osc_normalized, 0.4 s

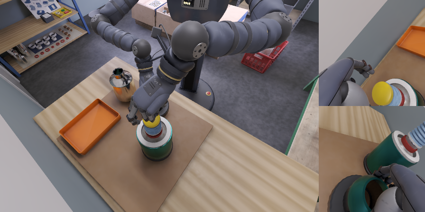R 531 -59 115, 0 -3 -100, 83 55 -2, 90, tips 14 -8 124, 22 96 125, 4 97 125, -12 93 122, -27 91 109. L 700 11 310, 0 0 -100, -78 62 0, 75, tips 15 -2 125, 24 -92 126, 6 -92 125, -10 -40 66, -21 -39 60. Base. Camera 901 139 701, -49 -23 -84, -35 94 -6

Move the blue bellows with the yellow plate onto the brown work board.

[0.003, 0.002, -0.131, -0.012, 0.001, 0.000, -0.56, 0.004, -0.041, 0.009, -0.001, 0.025, 0.003, -0.004, 0.010, 0.001, 0.006, 0.000, -0.001, 0.000, 0.000, 0.000, 0.016, 0.004, -0.225, 0.000, 0.000, 0.000, -0.12, 0.000, -0.072, -0.001, 0.000, 0.071, -0.001, 0.000, 0.080, 0.000, 0.000, 0.000, 0.000, 0.000, 0.000, 0.000, 0.000, 0.000, 0.000]
